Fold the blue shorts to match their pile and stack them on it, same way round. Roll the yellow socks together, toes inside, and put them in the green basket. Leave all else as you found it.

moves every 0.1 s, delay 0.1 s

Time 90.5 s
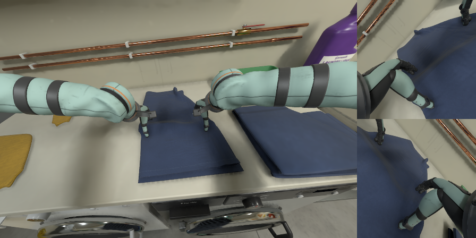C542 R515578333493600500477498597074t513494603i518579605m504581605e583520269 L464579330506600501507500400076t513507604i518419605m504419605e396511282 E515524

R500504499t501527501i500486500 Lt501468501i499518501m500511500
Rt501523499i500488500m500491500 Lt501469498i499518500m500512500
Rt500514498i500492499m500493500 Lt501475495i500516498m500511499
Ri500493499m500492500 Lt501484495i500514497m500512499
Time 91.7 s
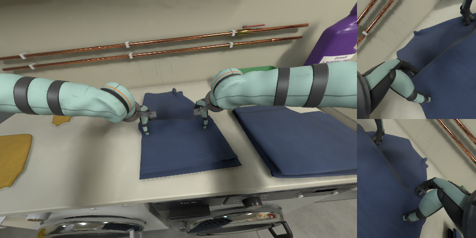C542 R515578333493600500477499597062t512501604i518577605m503575605e583520269 L465579330506600501507500400067t513502604i517421605m503424605e397511282 E515524

Rt500507501i500496501m500498501 Lt500493501i500506501m500502501
Rt501524499i500486500m500492500 Lt501475500i500516501m500508500
Rt502538494i499478498m500487499 Lt502461495i500523498m500513499
Rt503541490i499476496m500485498 Lt503459491i500525496m500515498
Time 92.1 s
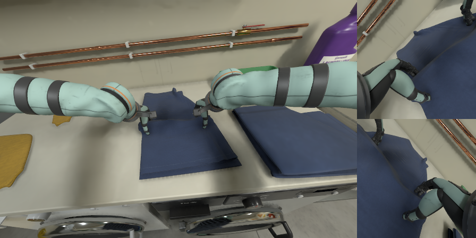C542 R515578333493600500477499597038t513516604i518565605m504569605e583520269 L465579330506600501507500400040t513485605i518434606m503430605e397511282 E515524

Rt503533488i500477494m500483497 Lt503467488i499524493m500517497
Rt502516493i500485495m500487498 Lt501483492i499516495m500514498
Rt500503499i500492498m500494500 Lt500495498i500508498m500507500
Rt498488504i500503501m500503502 Lt499510503i500497501m500496502
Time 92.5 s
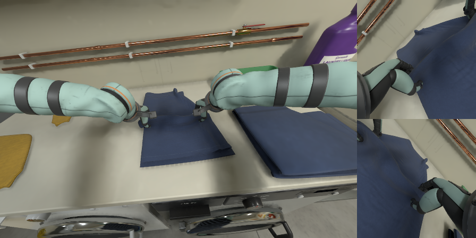C543 R515578333493600500476498597007t515536599i518554604m504557603e583520269 L465579330507600501507500400008t514466600i517445604m503444603e397511282 E515524

R501504499t498477505i500512502m500509502 L500502499t499521504i501488502m500489502
Rt498475504i500514501m500511501 Lt499523504i500486502m500488502
Rt499477502i500515501m500511502 Lt499521502i501486501m500488502
Rt499482500i500511500m500509501 Lt499516500i501490500m500491501
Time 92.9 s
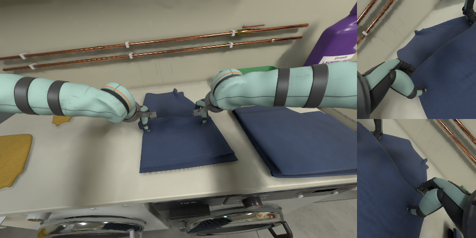C542 R515578334493600500477498597038t513515604i518566605m504566604e583520269 L465579330507600501507500400039t513486605i517434606m504434605e397511282 E515524

Rt499487500i500508500 Lt499512500i501493500m500493501
Rt499491500m500505501 Li500495500
Rt500498500i500502500 Lt500501500i500498500m500497501
Rt501519499i500489500m500496500 Lt501481498i499510499m500504500
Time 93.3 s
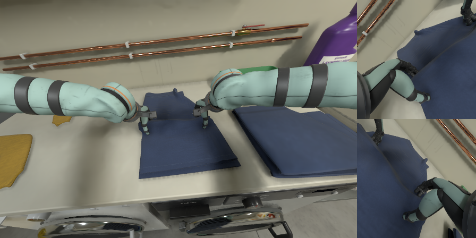C542 R515578334493600500477499597055t512504604i518573605m504569605e583520269 L465579330506600501507500400055t512496604i518428605m504430605e397511282 E515524

Rt502535494i499478497m500490499 Lt502465494i499521497m500510499
Rt504543488i499473494m500487497 Lt504457487i499527494m500514497
Rt503534488i500477494m500486497 Li500522494m500514497
Rt502518492m500490498 Lt502483493i500514496m500510499
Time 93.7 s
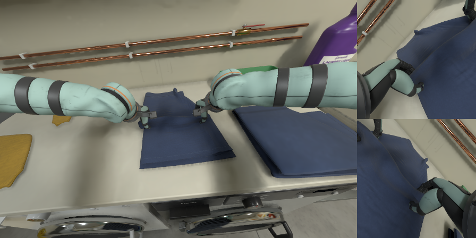C543 R515579333493600500477499597007t515536599i518554603m504557602e583520269 L465579330506600501507500400008t514465599i518445603m504443602e397511282 E515524

Rt500507498i500491498m500495500 L500502498t501493498i500509498m500504500
Rt499493503i499501501m500501502 L500503499t499507503i500500501m500498502
Rt498482505i500508502m500505502 Lt498517504i500493501m500494502
Rt498480504i500510502m500506502 Lt498518504i500491502m500493502
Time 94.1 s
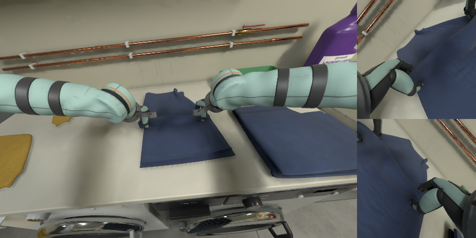C542 R515579333493600500477498597013t514530602i517555604m504558604e583520269 L465579330507600501507500400015t514471602i518445604m504443603e397511282 E515524

Rt498481503i500510502m500507502 Lt499517502i500491501m499492502
Rt499485501i500509501 Lt499514501i500492501m499493502
Rt499488501m499505502 Lt499511501i500494501
Rt500497501i500501500m500500501 Lt500503501i500499501m500499502
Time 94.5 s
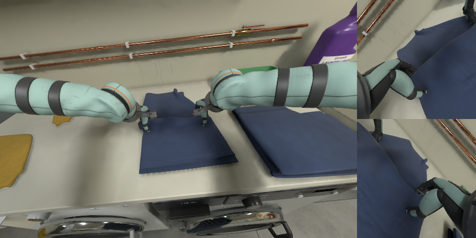C542 R515578334493600500477499597037t513514604i518564606m504563605e583520269 L465579330507600501507500400037t512487604i517437605m503437604e397511282 E515524

Rt501511499i500494499m500499500 L499504500t500493500i500502500m500500501
Rt502526495i500484497m500494499 L499504500t502477495i500511497m500505499
Rt504537487i499477493m500490497 Lt503465488i500520494m500509497
Rt504536484i499478492m500488496 L500503500t504463484i499523492m500512496
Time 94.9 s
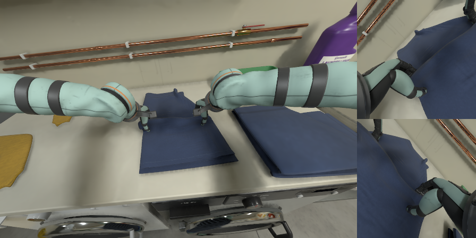C542 R515579334493600500477499597011t514531602i518552603m504558603e583520269 L465579330506600501507500400015t514471602i518445603m504442603e397511282 E515524

Rt502523489m500491498 L500502499t503474488i499518494m500510498
Rt502518492i500485495 Lt503479490i499517494
Rm500493499 Lt503478489i500519493m500509498
R502504499t503520489i500482493m500491497 L499503499t503477488i500520492m501510497
Rt502522488i499481492m500490497 Lt504476487i501521492m501511497
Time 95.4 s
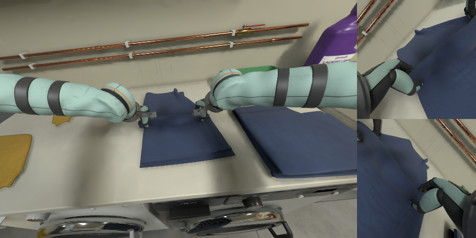C542 R515579333493600500476498597005t514535601i518551604m504554603e583520269 L465579330507600501506500400007t513466601i516447604m503446603e397511282 E515524

R501505499t502523488i499480492 Lt504475486i501521491
Rt503524486i498479491m500489497 Lt504474486i501522491
Rt503525485 Lt502472484m499511496
Rt505526485i502478490m501490497
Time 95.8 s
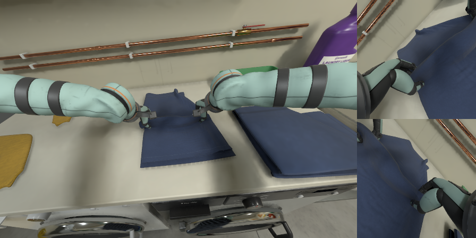C542 R515579333493600500476498597003t513535601i516551604m503552603e583520269 L465579330507600501507500400006t515467602i521448604m504448604e397511282 E515524

Rt504527484m501490496 Lt503472484i499523490m500511496
Rm501489496
Ri498478489m500489496
R501504499 Lt503471483i499523489
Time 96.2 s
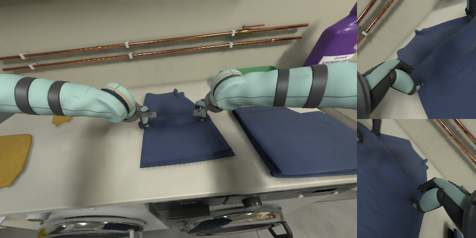C542 R515579334493600500477498597003t515535602i519550604m504552604e583520269 L465579330507600501506500400006t515466602i518448605m504449604e396511282 E515524

Rt503528484 L500503499i498523489m500511495
Ri499477489
hold
Lm500511496
R501505500t503528483m501488495
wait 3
